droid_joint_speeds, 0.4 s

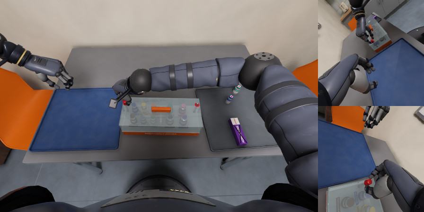R joints 77 9 -100 96 46 -52 54, 476 143 854, 1 4 -100, 66 75 4, 12, tips 15 28 124, 15 65 126, 7 44 65, -10 41 57, -22 41 53. L joints 78 68 -86 78 124 -76 -84, 508 386 914, 0 0 -100, -7 100 0, 26, tips 15 -26 124, 24 -67 126, 7 -67 125, -10 -40 66, -21 -39 59. Torso joints 679. Base. Head -1 58. Camera 119 0 1376, 53 -1 -85, -1 -100 0

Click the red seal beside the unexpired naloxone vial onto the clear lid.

[0.05, -0.03, 0.01, -0.01, 0.12, -0.06, -0.05, 0.87, 0.000, 0.000, 0.000, 0.000, 0.000, 0.000, 0.000, -0.001, 0.007, 0.000, 0.002, 0.012, 0.000, -0.001, 0.009, 0.00, 0.00, 0.00, 0.00, 0.00, 0.00, 0.00, 0.72, 0.000, 0.000, 0.000, 0.000, 0.000, 0.000, 0.000, 0.000, 0.000, 0.000, 0.000, 0.000, 0.000, 0.000, 0.000, 0.000, 0.000, 0.000, 0.000, 0.00, 0.00]
